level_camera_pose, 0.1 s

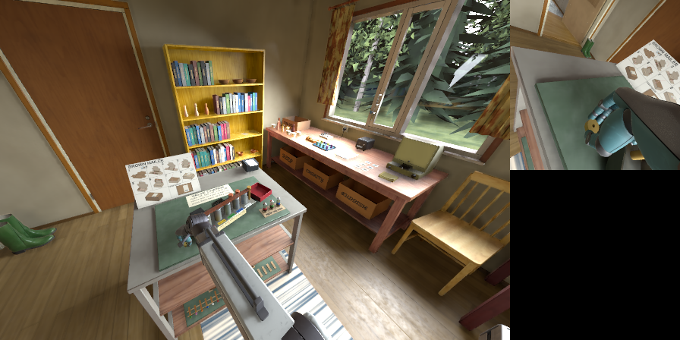R -342 744 540, 0 100 1, -86 -1 52, 18, tips 15 33 121, 23 65 123, 6 66 123, -8 29 64, -17 31 56. Base. Camera 797, 0 51 86, 100 0 0
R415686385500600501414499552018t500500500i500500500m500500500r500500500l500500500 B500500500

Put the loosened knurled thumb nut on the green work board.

R415691385500600501414500551003t501516494i499493498m499490496r500500499l501500501
